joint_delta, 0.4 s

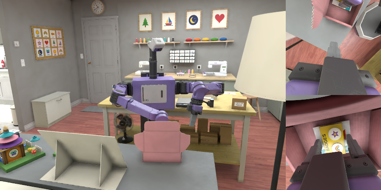R joints 94 8 71 75 -69 -82 97, 560 20 814, 19 -2 -98, -8 -100 0, 71. L joints 100 45 92 87 -43 -110 -8, 566 197 994, 5 -17 -98, -100 -8 -3, 0. Torso joints 690. Base. Camera 1699 -87 1465, -97 0 -25, 1 100 -2

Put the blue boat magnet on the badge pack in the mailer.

R500501500501500500500500 L505480500479512479461501 B500500500
